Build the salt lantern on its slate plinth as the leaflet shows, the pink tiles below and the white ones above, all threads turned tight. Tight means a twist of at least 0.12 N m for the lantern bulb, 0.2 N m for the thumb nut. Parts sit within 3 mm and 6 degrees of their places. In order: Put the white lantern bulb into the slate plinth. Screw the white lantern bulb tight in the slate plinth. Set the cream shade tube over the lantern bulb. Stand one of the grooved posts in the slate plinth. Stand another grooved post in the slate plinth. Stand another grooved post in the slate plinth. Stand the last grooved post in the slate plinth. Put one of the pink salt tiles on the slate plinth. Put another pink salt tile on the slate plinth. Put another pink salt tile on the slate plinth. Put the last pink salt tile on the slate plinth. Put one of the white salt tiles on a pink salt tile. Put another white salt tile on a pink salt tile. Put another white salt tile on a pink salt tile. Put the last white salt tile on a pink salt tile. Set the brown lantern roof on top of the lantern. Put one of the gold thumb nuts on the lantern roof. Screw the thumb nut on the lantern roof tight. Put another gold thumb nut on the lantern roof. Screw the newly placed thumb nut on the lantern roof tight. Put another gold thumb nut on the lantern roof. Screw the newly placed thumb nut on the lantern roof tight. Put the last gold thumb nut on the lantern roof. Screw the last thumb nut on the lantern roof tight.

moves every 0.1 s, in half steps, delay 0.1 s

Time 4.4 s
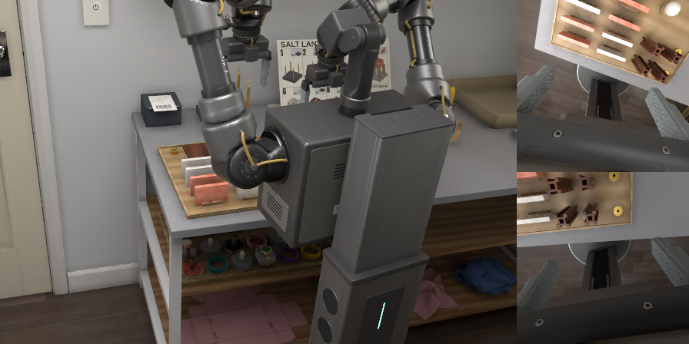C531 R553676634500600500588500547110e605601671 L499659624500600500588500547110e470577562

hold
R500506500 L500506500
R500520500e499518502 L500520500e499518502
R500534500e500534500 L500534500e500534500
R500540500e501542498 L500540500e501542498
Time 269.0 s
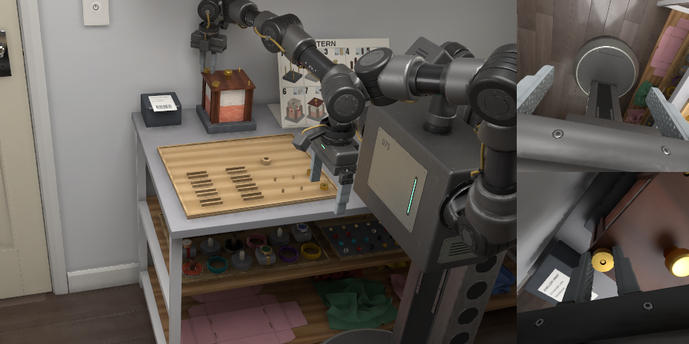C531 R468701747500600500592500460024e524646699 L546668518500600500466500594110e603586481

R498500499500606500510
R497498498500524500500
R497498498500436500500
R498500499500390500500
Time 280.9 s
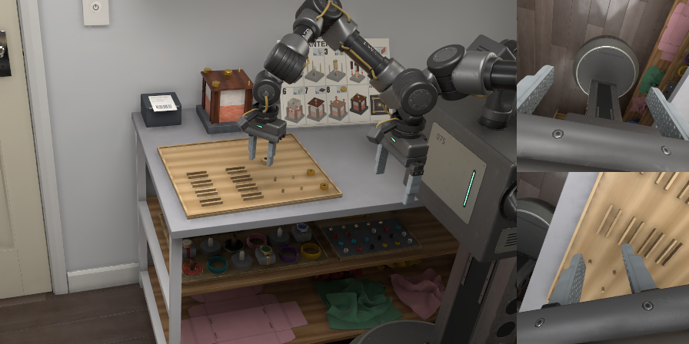C531 R518711622500600500412500548044e546621671 L586668533500600500466500594110e640587495

B436500500
B439500500
B443500500
B450500500
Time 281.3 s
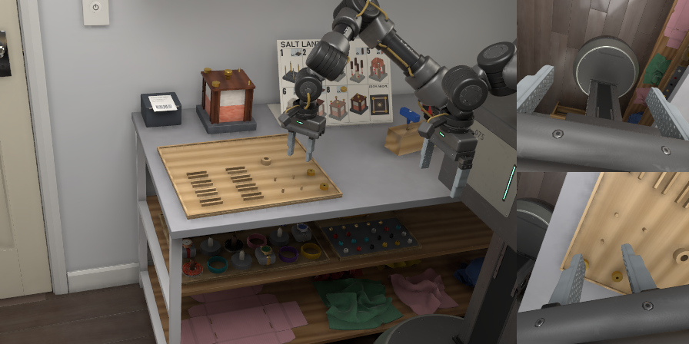C531 R544711631500600500412500548044e573621681 L612668542500600500466500594110e666587504

B458500500
B467500500
B477500500
B488500500
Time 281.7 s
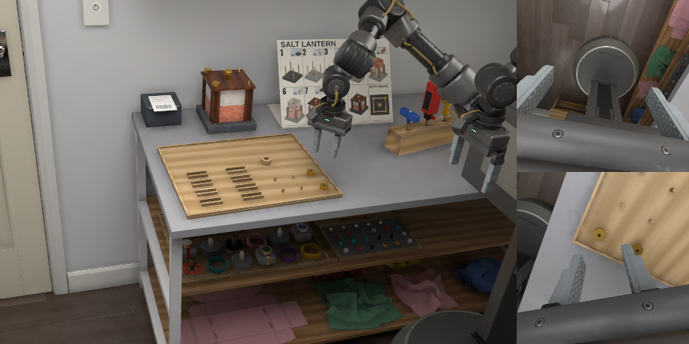C531 R561710637500600500412500548044e591621687 L628668548500600500466500594110e684587511

hold
hold
hold
hold
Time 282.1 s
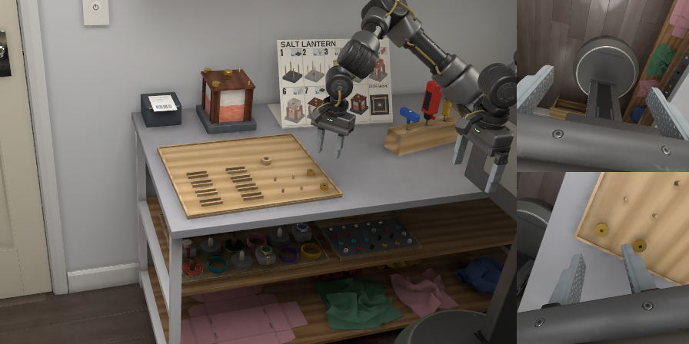C531 R562711638500600500412500548044e594621688 L629668549500600500466500594110e687587512

hold
hold
hold
R500520500
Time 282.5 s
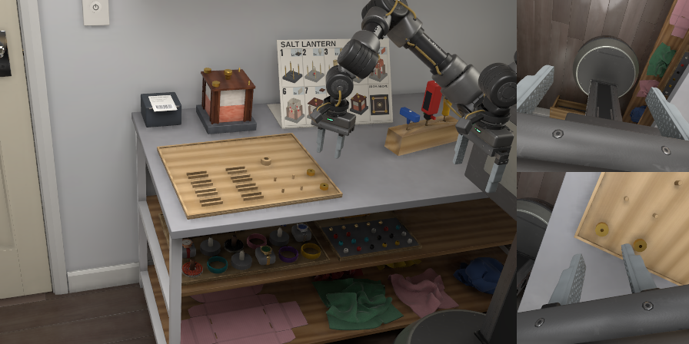C531 R562711638500600500412500548044e594621688 L629668549500600500466500594110e687587512

R502542501
R502568501
R503586500
R503592500
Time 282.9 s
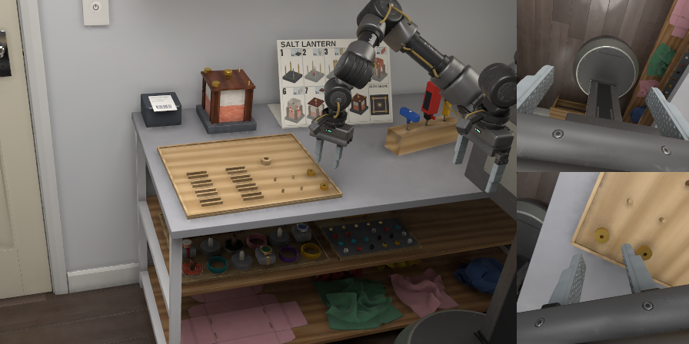C531 R562721638500600500412500548044e591625688 L629668549500600500466500594110e687587512

R503588500
R502566501
R502542501
R502518501
